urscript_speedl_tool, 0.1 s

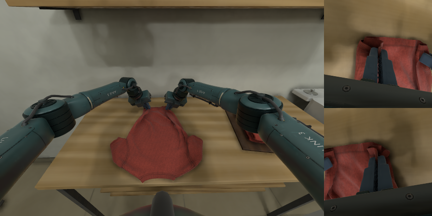R 36 446 572, -37 87 31, 93 34 15, 3. L -84 441 573, 34 88 33, 94 -33 -9, 4. Base. Head 0 38. Camera 1270, 0 61 79, 100 0 0

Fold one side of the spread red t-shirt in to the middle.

speedl(in_tool([0.028, 0.017, -0.061, -0.29, 0.00, -0.01]), a=5) # right
rq_move(255) # right
speedl(in_tool([0.015, -0.029, -0.052, 0.28, 0.00, 0.01]), a=5) # left
rq_move(241) # left
set_base([0.000, 0.000, 0.00])
set_head([0.00, 0.00])
